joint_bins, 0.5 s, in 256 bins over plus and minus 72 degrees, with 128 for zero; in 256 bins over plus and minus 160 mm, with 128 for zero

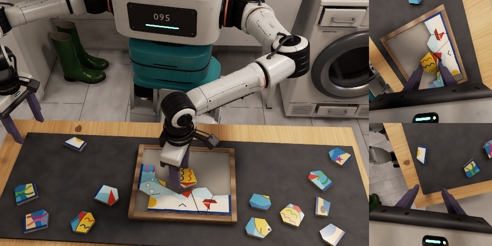R joints 84 59 -70 99 -90 105 -36, 462 -330 84, 0 0 -100, 97 -25 0, 77. L joints 106 25 -104 81 -75 85 135, 521 126 67, -1 0 -100, 99 -15 -1, 52. Torso joints 356. Base. Camera 1047 241 916, -63 -12 -76, -19 98 0

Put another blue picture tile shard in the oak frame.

128 128 128 128 128 128 128 154 127 125 128 124 128 127 128 85 128 128 128 128
